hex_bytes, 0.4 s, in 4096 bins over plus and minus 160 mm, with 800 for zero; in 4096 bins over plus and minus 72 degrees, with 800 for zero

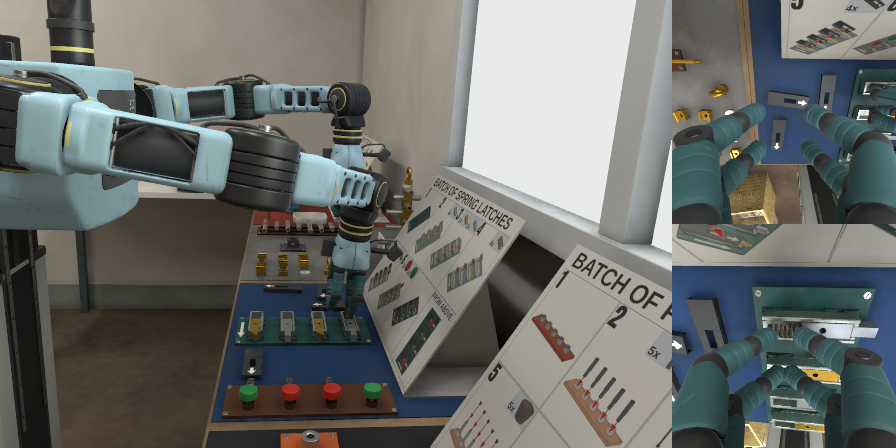R 25 371 915, -13 99 9, 10 11 -99, 12, tips 19 -13 131, 19 15 132, -19 6 130, -19 -6 131. L 27 229 1092, 0 100 0, 10 0 -99, 30, tips 18 23 131, 19 -23 131, -19 -23 131, -19 23 131. Base. Camera 419, 1 24 97, 100 -4 0

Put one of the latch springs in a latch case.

8097E68477A380080BFFF8008008008008008008008008008008008008007FA801800800800BA4800800800800800800800800800800800800800800800
